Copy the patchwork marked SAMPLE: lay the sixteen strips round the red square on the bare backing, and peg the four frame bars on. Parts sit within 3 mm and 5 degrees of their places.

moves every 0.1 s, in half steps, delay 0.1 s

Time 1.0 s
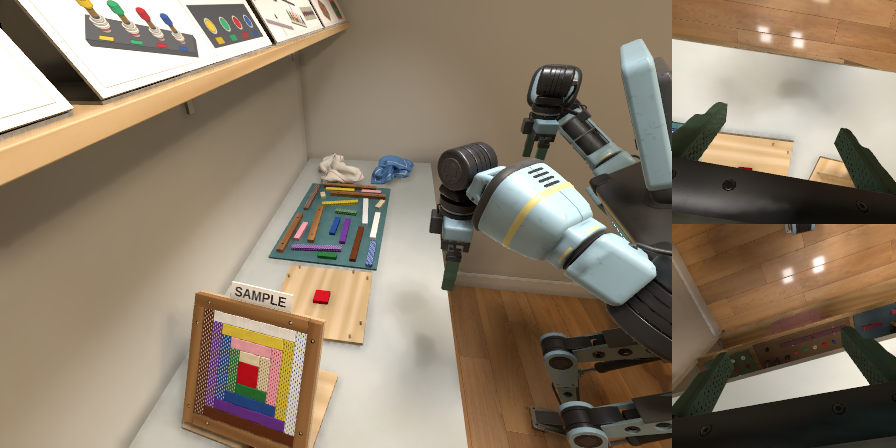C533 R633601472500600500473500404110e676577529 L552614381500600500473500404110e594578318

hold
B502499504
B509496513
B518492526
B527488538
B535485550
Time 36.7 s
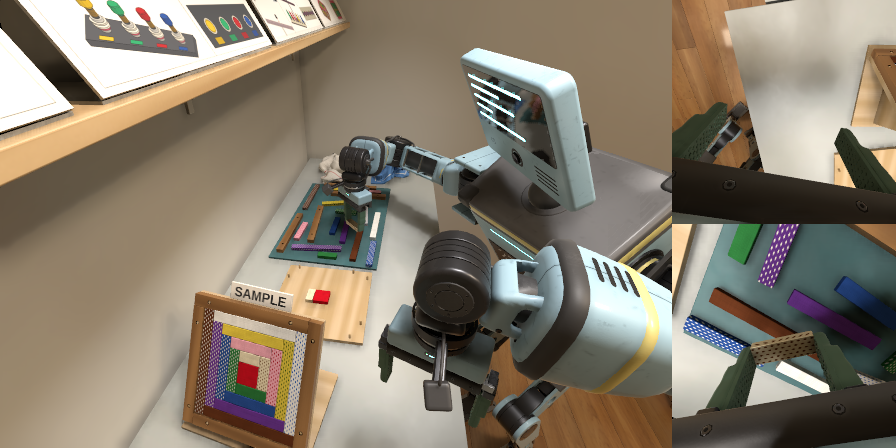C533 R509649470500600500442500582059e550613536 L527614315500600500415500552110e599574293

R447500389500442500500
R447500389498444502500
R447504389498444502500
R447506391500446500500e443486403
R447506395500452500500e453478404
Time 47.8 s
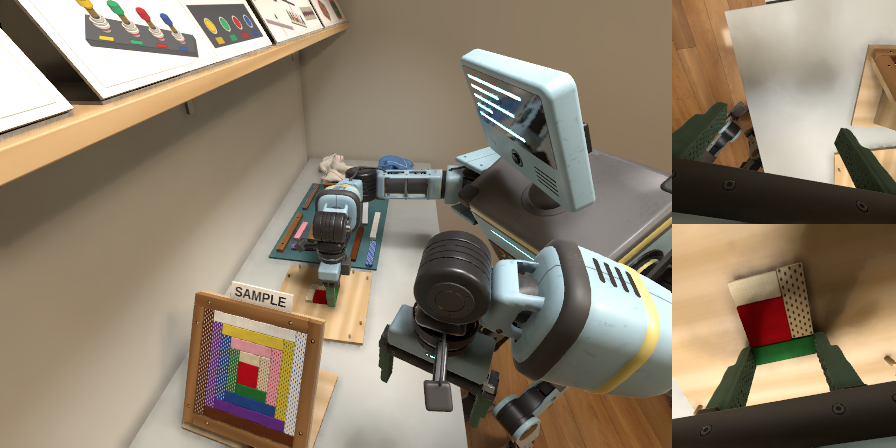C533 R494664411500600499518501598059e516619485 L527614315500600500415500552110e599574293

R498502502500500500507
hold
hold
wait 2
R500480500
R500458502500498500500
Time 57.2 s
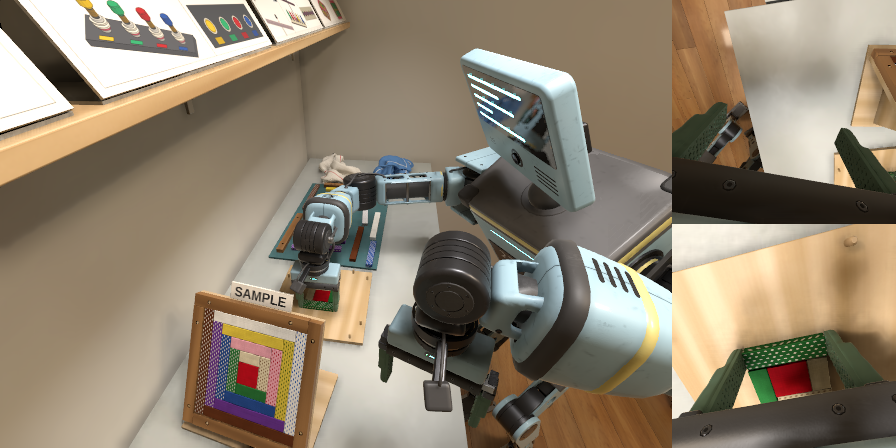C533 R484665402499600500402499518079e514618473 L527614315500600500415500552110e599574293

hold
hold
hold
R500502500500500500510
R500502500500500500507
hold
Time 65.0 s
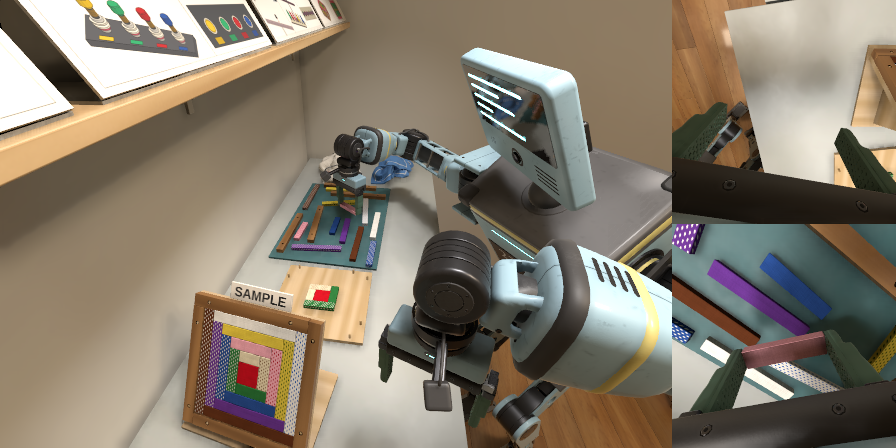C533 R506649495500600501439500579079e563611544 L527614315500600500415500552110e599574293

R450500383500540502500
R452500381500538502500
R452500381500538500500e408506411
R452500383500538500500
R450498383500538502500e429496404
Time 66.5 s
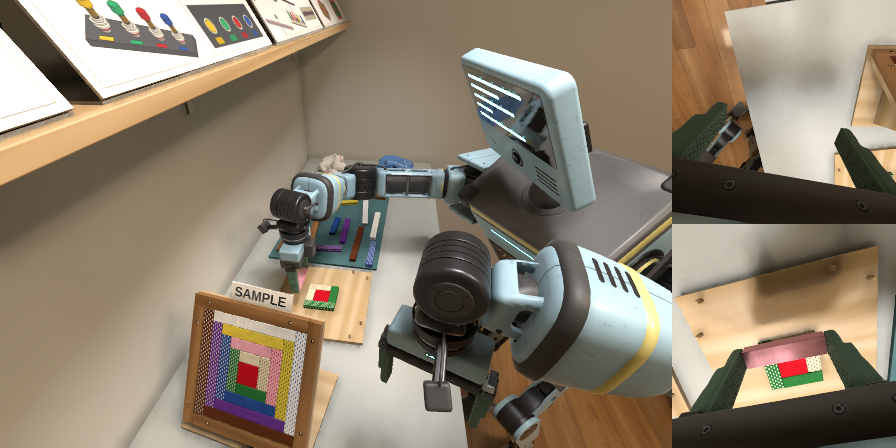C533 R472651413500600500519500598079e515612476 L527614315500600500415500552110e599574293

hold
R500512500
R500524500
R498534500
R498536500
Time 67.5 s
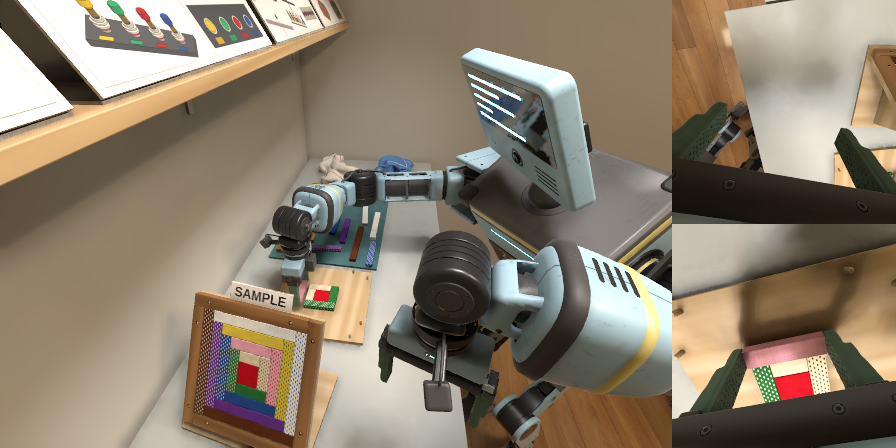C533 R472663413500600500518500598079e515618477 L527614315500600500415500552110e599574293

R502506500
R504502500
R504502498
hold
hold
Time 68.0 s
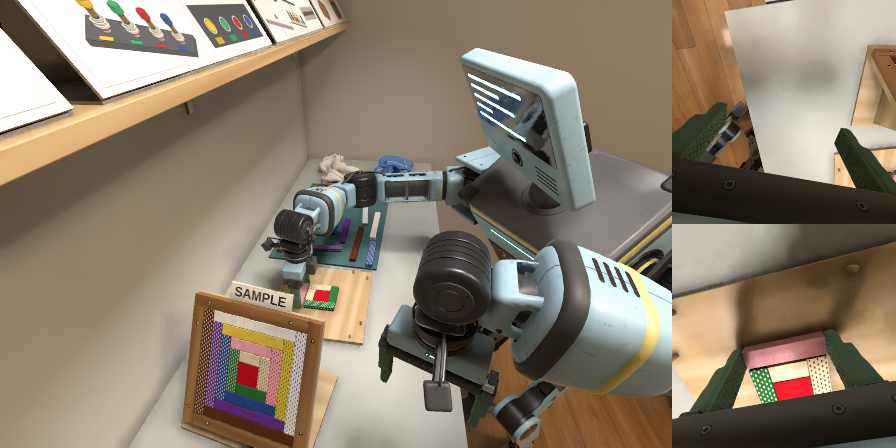C533 R473665413500600500518500598079e515619477 L527614315500600500415500552110e599574293

hold
R500500500500500500510
R500500500500500500507
hold
hold
hold
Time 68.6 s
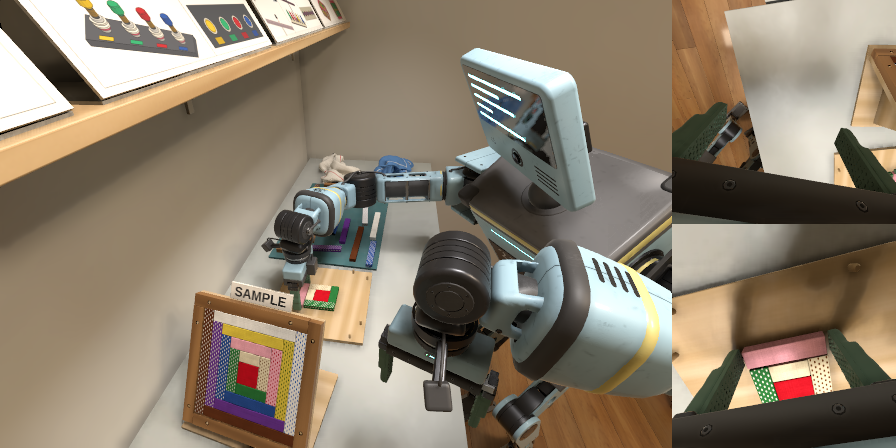C533 R473665413500600500518500598086e515619477 L527614315500600500415500552110e599574293

hold
R500480500
R500458504
R499438516
R498432532500502500524
R495448560
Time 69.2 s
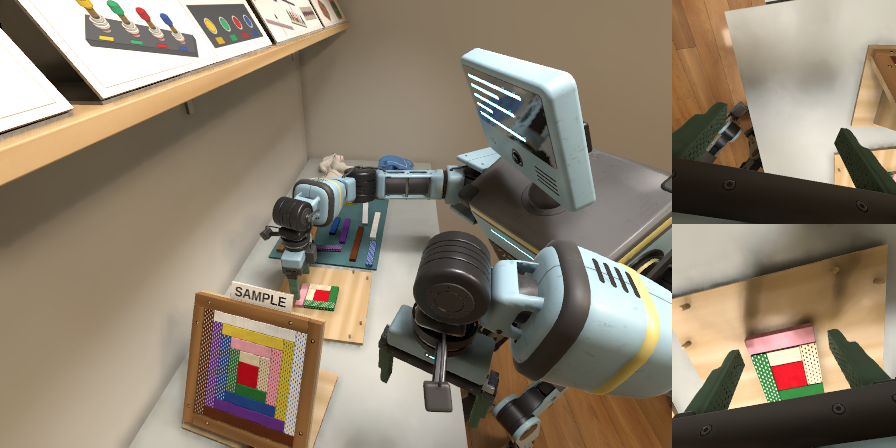C533 R473655415500600500519500598086e515615478 L527614315500600500415500552110e599574293

R492472588502502500500
R491490604
R491498608500504500500
R490500612
R490500612500502498500e530494574
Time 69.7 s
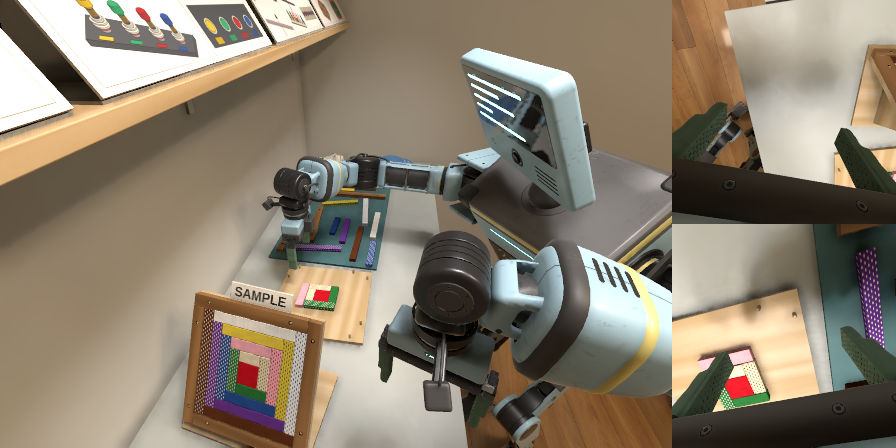C533 R470649440499600501521500598110e519613495 L527614315500600500415500552110e599574293

R491502610500502498500
R491502610500504500500
R490506612
R489508610500502500500
R489510604502504500500
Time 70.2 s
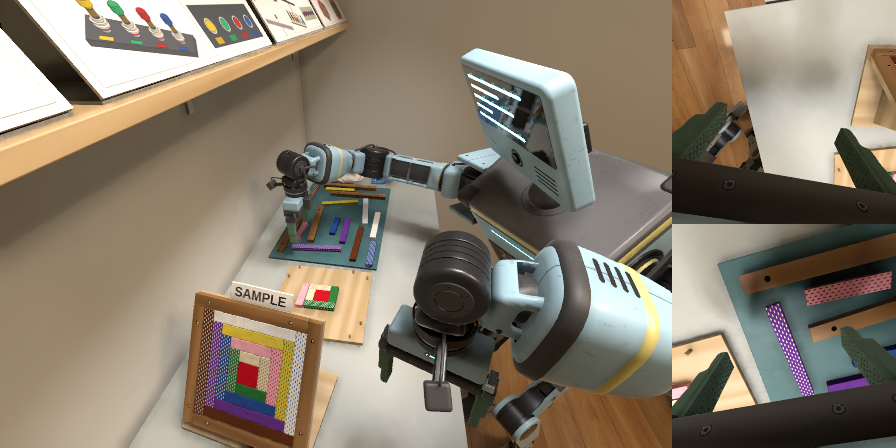C533 R467650473500600500523500597110e529613516 L527613315500600500415500552110e599574293

R491512596
R494512572500502500500
R496508546
R499502520
hold
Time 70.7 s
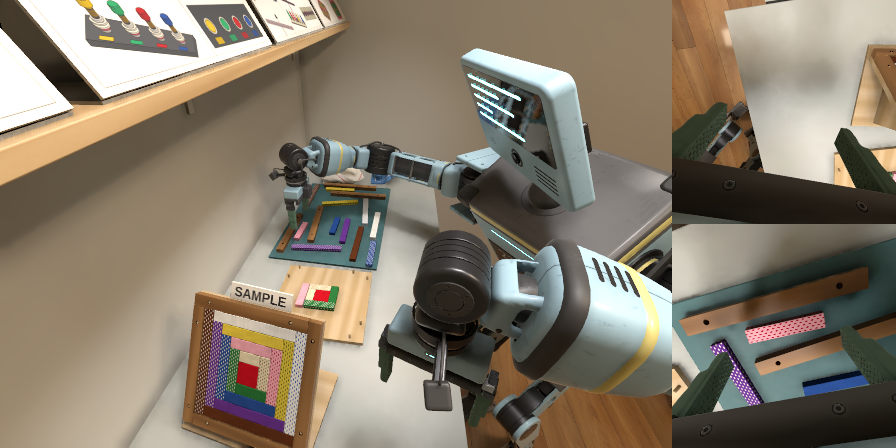C533 R466653490500600500525500597110e534614522 L527613315500600500415500552110e599574293

hold
hold
R498516498
R498532498
R500542498
R500540500
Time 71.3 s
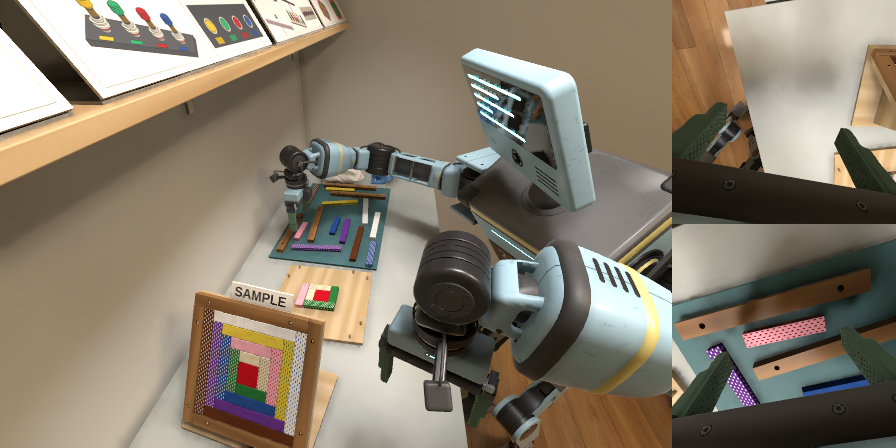C533 R466657490500600501525499597110e535615522 L527614315500600500415500552110e599574293

R500534500
R500528498
R502520498
R500514500
R500508500
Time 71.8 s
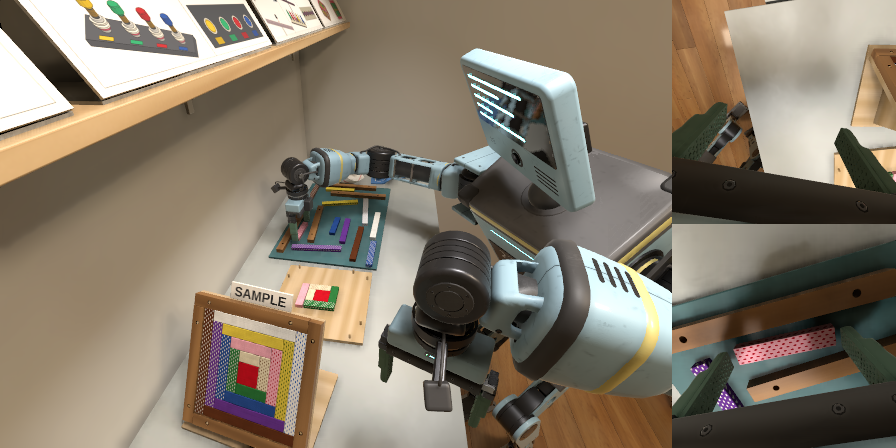C533 R466664490500600501525499597110e535617523 L527614315500600500415500552110e599574293

R500504500
R500502500
hold
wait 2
R500500500500500500485
hold
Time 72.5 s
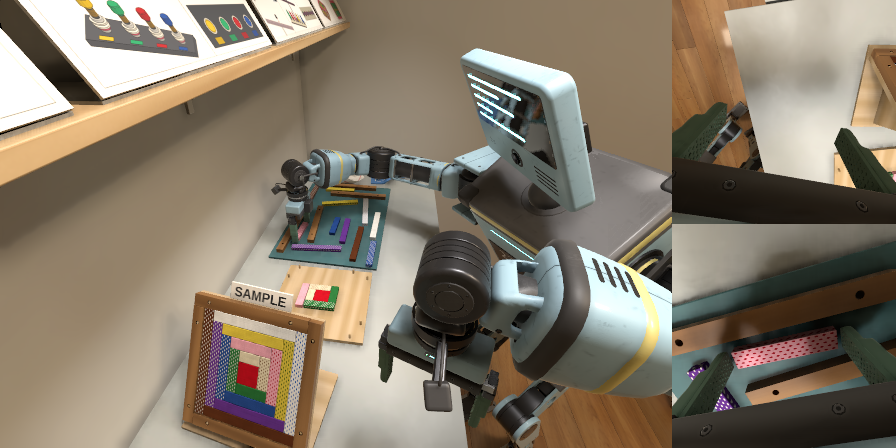C533 R466666490500600501525499597110e535618523 L527614315500600500415500552110e599574293

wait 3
R500500500500500500494
hold
hold
R500478500
R500456498500498500500
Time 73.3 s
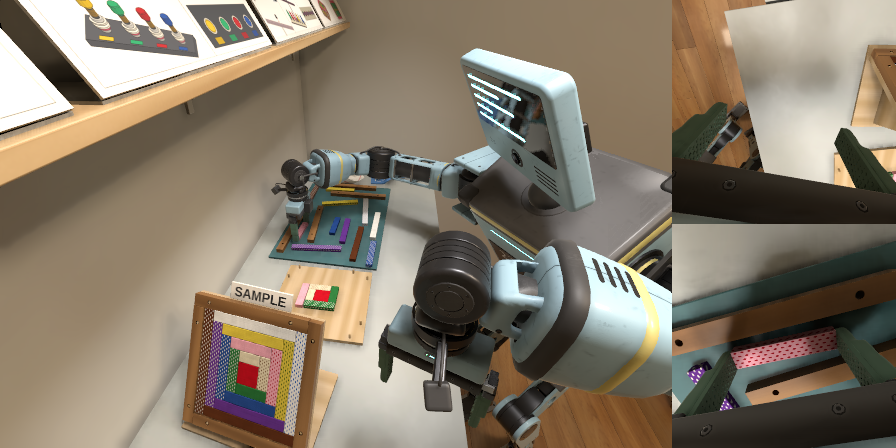C533 R466665490500600501525499597099e535618523 L527614315500600500415500552110e599574293

R502436494500494500500e496474496
R505428486502486500500
R512444467502472500500
R517470449500456500500
R519488437500448498500
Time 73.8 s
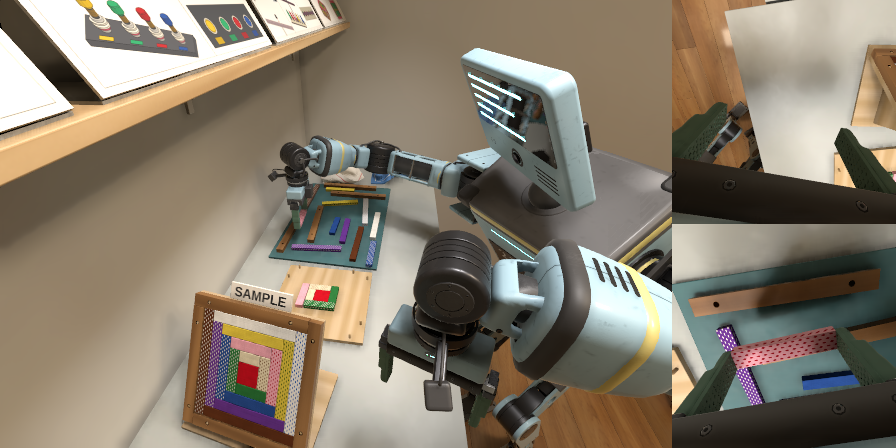C533 R468650483499600501504499600099e533612520 L527614315500600500415500552110e599574293

R522496429500446498500
R522502427500446500500
R522502427498444500500
R522500427498444500500
R522500427500444500500
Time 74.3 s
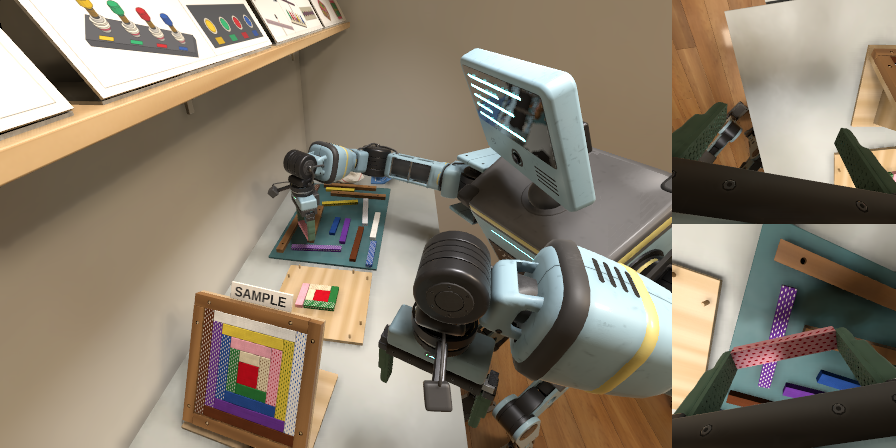C533 R474649463499600501454499589099e529613514 L527614315500600500415500552110e599574293

R522500427500446500500
R522500427500446498500
R522500427500446498500e480494463
R522500427498446500500
R522502427498444500500
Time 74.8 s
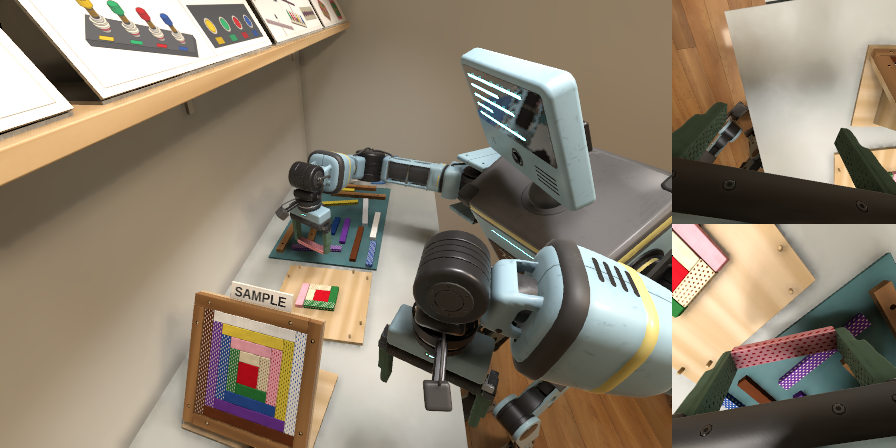C533 R479649445500600501419499558099e524613507 L527613315500600500415500552110e599574293

R522506429500446500500
R521506431500454500500
R519508437500464500500
R514506453500480500500
R507504470
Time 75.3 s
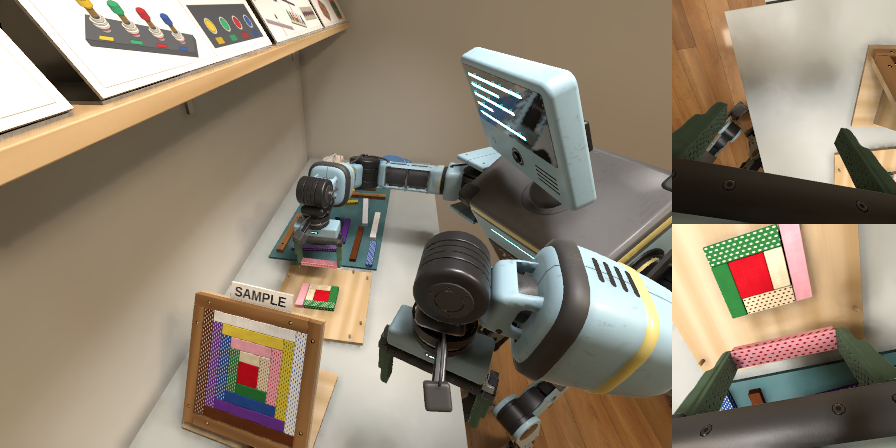C533 R485651427500600500402499519099e519613495 L527614315500600500415500552110e599574293

R503500488498500500500
R502500496
R500500500500500500500
hold
R500502500
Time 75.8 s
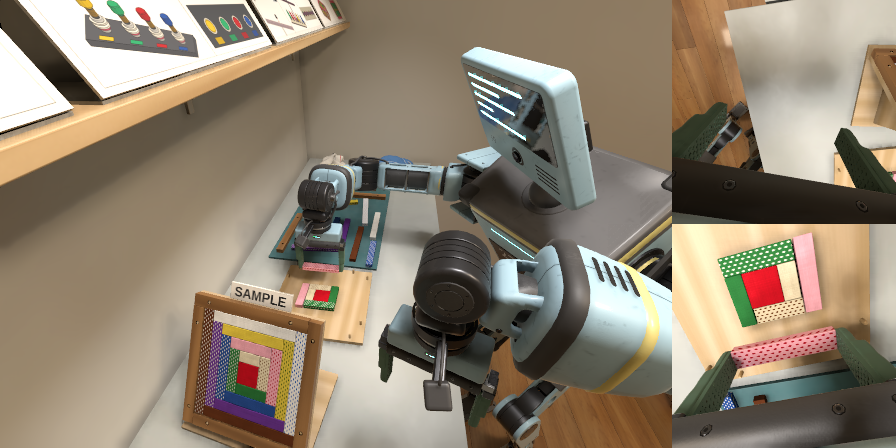C533 R486651424500600500402500519099e518614493 L527614315500600500415500552110e599574293

R500512500
R500524500500498500500
R500532500
R500536500500500500500
R500536500
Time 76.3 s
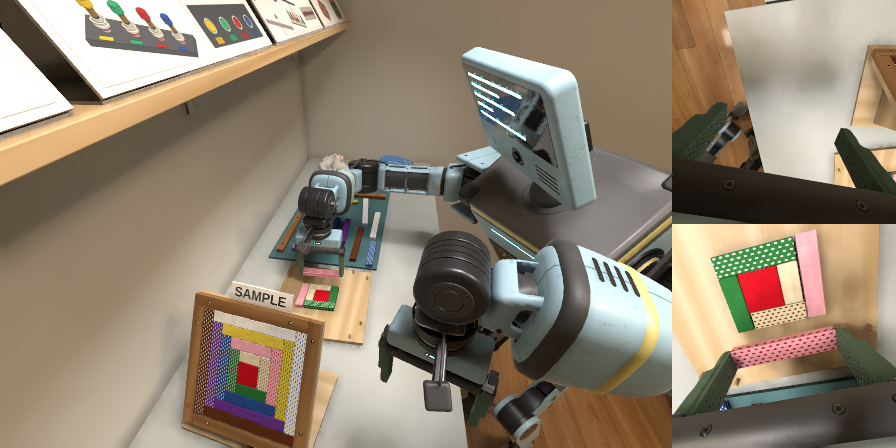C533 R486656424500600500402500518099e518616493 L527614315500600500415500552110e599574293

R500534500
R500528500
R500520500
R500514498
R500508496
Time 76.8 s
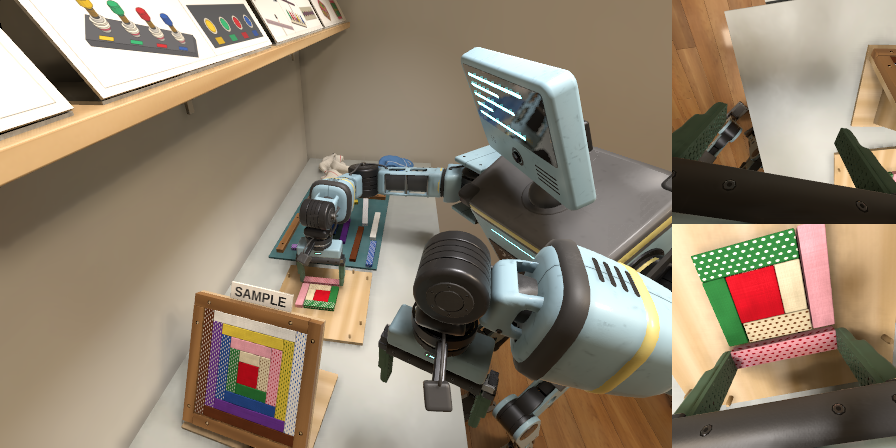C533 R486664424500600500402500518099e519619494 L527614315500600500415500552110e599574293

R498502496
R498500496
hold
R500502498
hold
R500502500
hold
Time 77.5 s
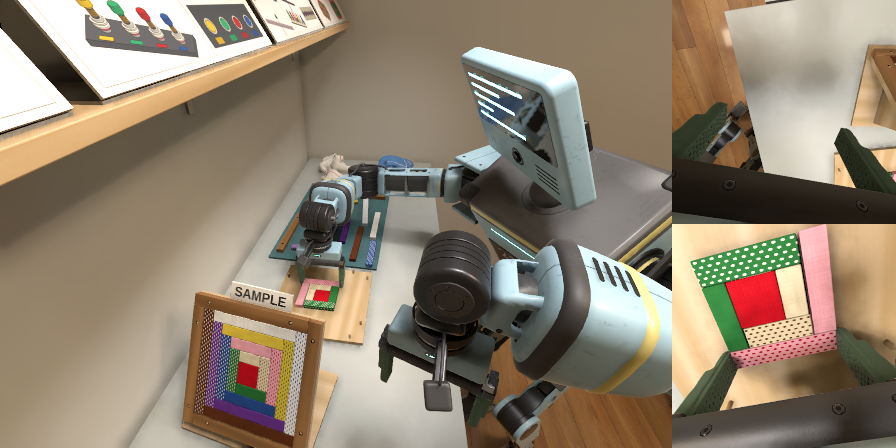C533 R486665423500600500402500518099e518620493 L527614315500600500415500552110e599574293

hold
R500502500500500500510
R500502500500500500507
hold
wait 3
R500478500e498484500
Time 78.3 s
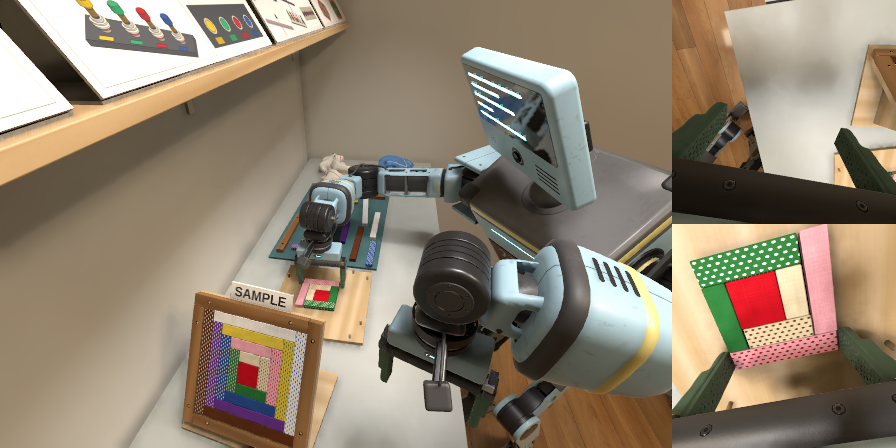C533 R486665423500600500402500518106e518620493 L527614315500600500415500552110e599574293

R500456502e498476500
R501438512500492500500e500472504
R505432526500482500504e505468518
R508448550500468500500
R510472573502454500500
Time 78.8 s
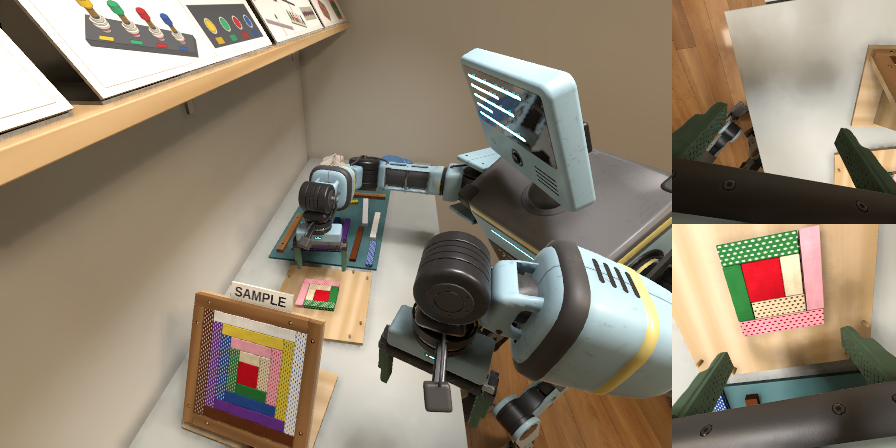C533 R486651427499600500400499509110e519614495 L527614315500600500415500552110e599574293

R510490585500448500500
R510496589500448498500
R512500591500448498500
R514502591500448500500
R512502591500448500500
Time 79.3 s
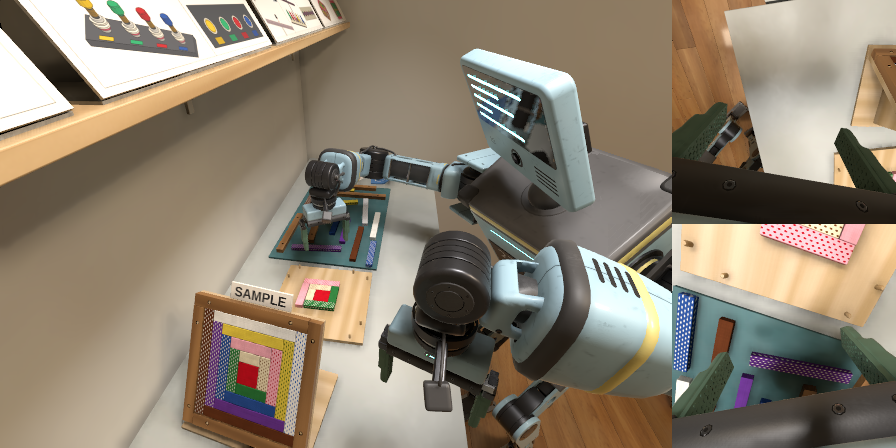C533 R489649451500600500408500461110e527613513 L527614315500600500415500552110e599574293

R512500591502448500500
R512500591502448498500
R512502591500448498500
R512506589500448500500
R512508589500446500500
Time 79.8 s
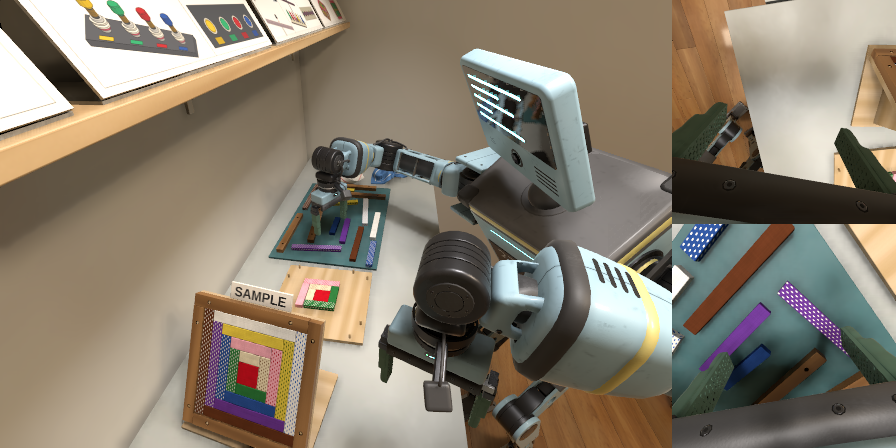C533 R492650476500600500437500422110e542614529 L527614315500600500415500552110e599574293

R512510587500448500500
R510512579500452500500
R507510558502462500500
R504506536502474500500
R501502516500486500500
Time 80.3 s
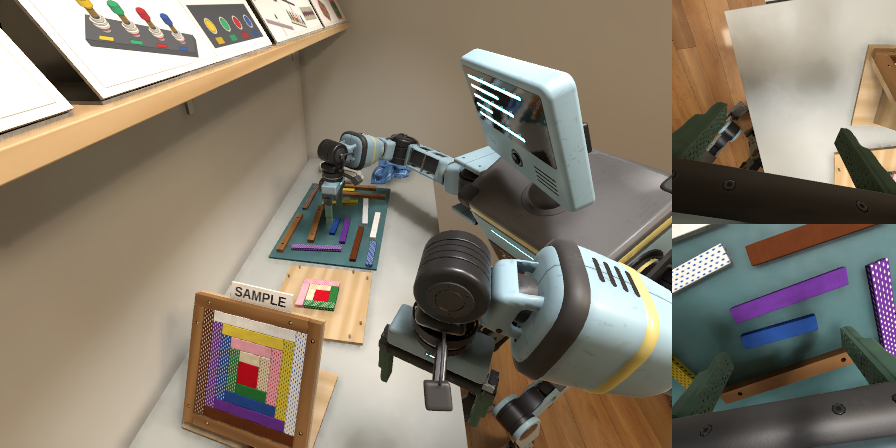C533 R495652495500600500475500403110e556613540 L527613315500600500415500552110e599574293

hold
hold
hold
R500516498
R500532498
R500542500
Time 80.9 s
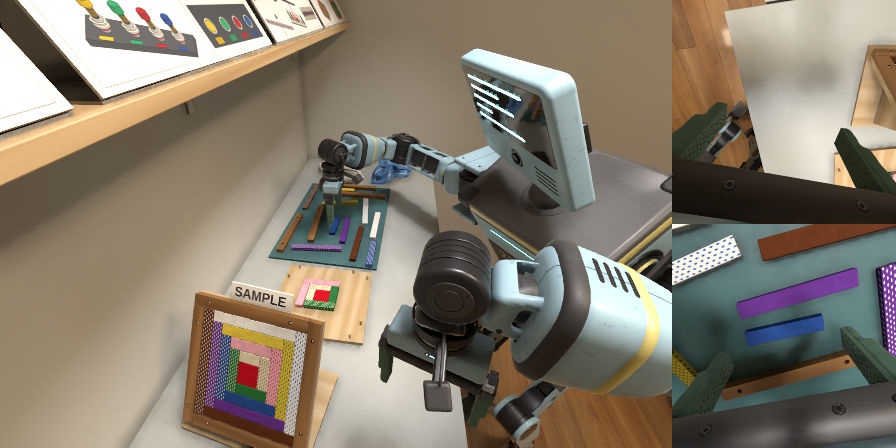C533 R495653496500600500478500402110e557613540 L527614315500600500415500552110e599574293

R500542500
R500536500
R500526500
R500518500
R500514500
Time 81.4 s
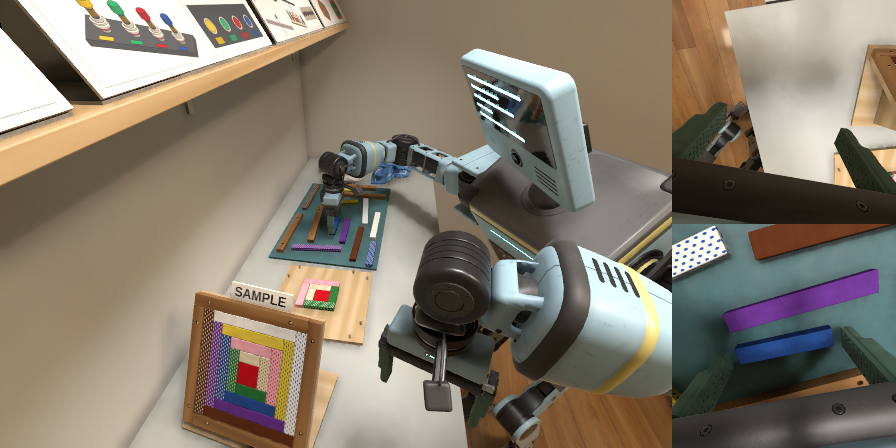C533 R495663496500600500478500402110e558614541 L527614315500600500415500552110e599574293

R500508500
R500504500
R500502500
hold
hold
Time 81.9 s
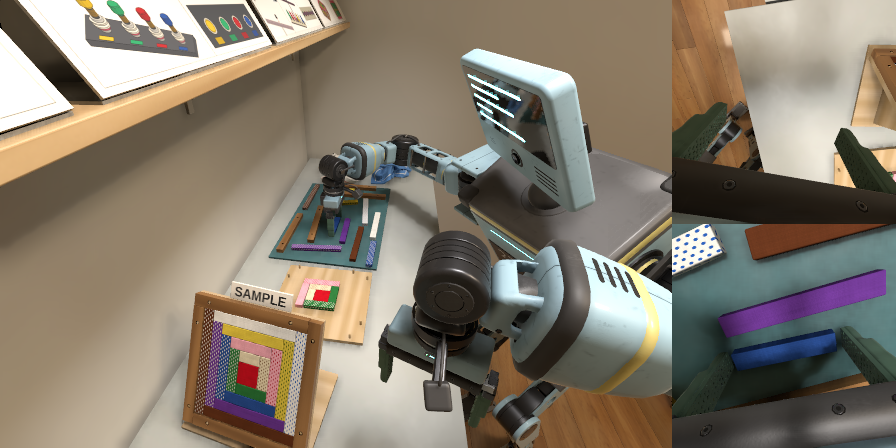C533 R495666496500600500478500402110e558614541 L527614315500600500415500552110e599574293

R500500500500500500485
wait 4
R500500500500500500494
hold
hold
R500478500
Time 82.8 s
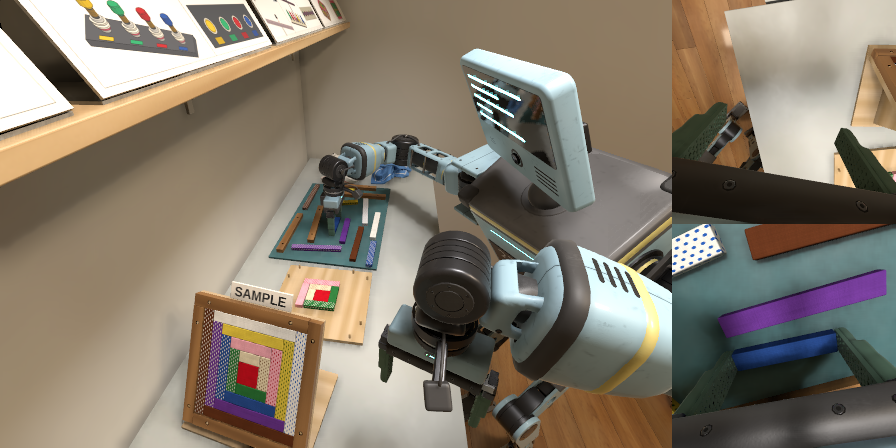C533 R495666496500600500478500402099e558614541 L527614315500600500415500552110e599574293

R500456498
R500436490
R501428474
R503446442e461496478
R506470410502498500500e446494467
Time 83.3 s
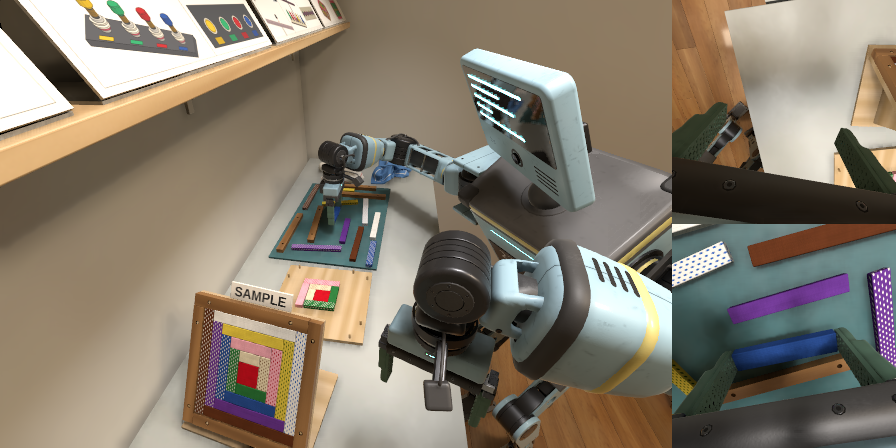C533 R495651490499600500478499402099e553613538 L527613315500600500415500552110e599574293

R508490388
R506498378
R506500372498498498500
R506500372
R506500372e430498416
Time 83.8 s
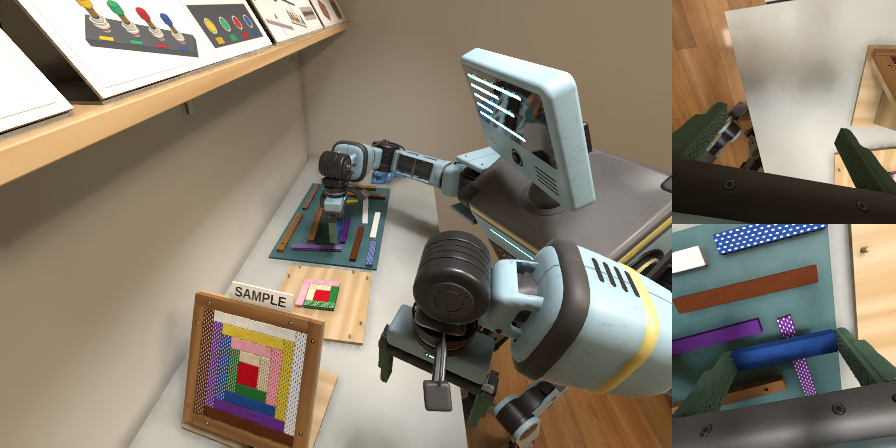C533 R497649460500600500480500402099e538613526 L527614315500600500415500552110e599574293

R506502372e434494409
R508502372500498500500
R508504374
R508506378498498500500e459488404
R506508388e468480408
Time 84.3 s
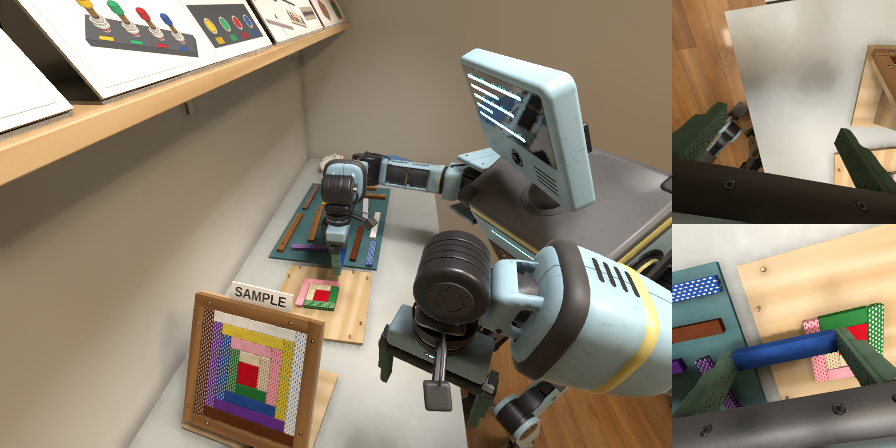C533 R499650423501600501481501402099e519612495 L527613315500600500415500552110e599574293

R504504418e479486429
R502504450e490494459
R501500478
hold
R500500500
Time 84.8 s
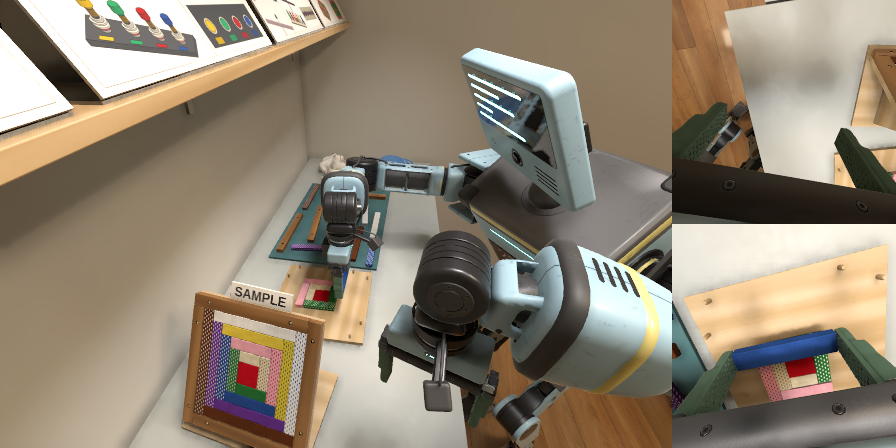C533 R500651410500600500481500402099e516610485 L527614315500600500415500552110e599574293

R500500500500498500500
hold
hold
R500512502
R498526502
R498534500
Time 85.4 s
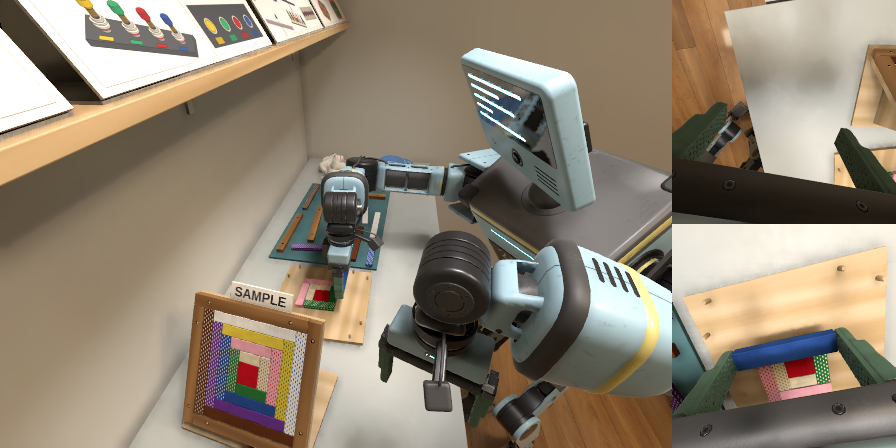C533 R500652410500600500482500402099e516611485 L527614315500600500415500552110e599574293

R498536500
R500536500
R500532500
R500526500
R500522500
